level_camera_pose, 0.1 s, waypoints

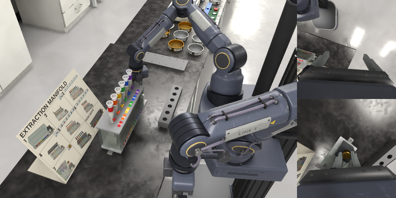R -58 1011 1073, 0 100 0, 92 1 39, 26. L 81 683 353, 0 100 0, -8 0 -100, 110. Base. Camera 1115, 0 71 70, 100 0 0
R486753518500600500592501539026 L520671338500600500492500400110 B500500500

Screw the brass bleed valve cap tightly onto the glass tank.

R486753518499600500598500482000
